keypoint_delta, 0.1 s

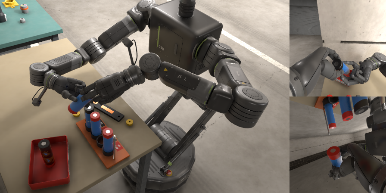R -164 630 608, 53 -37 -76, 78 56 27, 32, tips 15 22 124, 24 68 125, 5 70 125, -10 43 56, -22 42 51. L -133 583 603, -67 71 22, 55 27 79, 31, tips 16 -23 124, 24 -68 125, 5 -70 125, -10 -40 59, -21 -40 54. Base. Camera 925, 6 69 72, 100 -9 0

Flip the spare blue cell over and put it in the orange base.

R500500501496498499503503502t500499500i500501500m500501500r500500500l501499501 L500500500491497487508504511t503465486i498517494m500517493r500499498l500499498 B500500500
